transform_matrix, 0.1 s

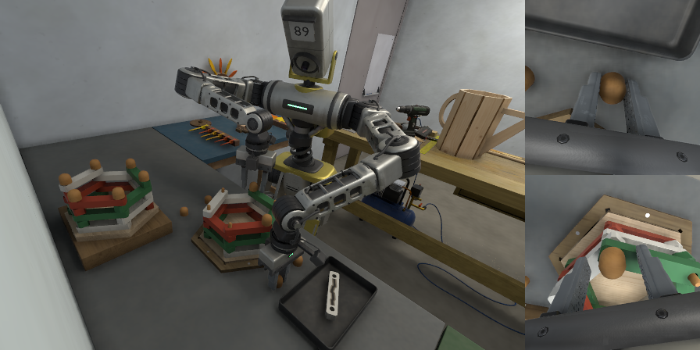R 359 0 128, 0 0 -100, -26 97 0, 50. L 535 201 14, 0 0 -100, 97 -26 0, 26. Base. Camera 956 367 553, -76 -43 -48, -53 84 9
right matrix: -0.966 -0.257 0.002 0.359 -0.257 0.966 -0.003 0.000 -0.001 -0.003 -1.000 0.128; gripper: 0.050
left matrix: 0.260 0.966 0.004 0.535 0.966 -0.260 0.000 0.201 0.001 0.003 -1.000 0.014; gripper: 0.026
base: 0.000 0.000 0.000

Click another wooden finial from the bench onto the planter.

right matrix: -0.967 -0.256 0.000 0.359 -0.256 0.967 -0.003 0.000 0.001 -0.003 -1.000 0.130
left matrix: 0.260 0.966 0.001 0.535 0.966 -0.260 0.000 0.201 0.000 0.001 -1.000 0.016; gripper: 0.000
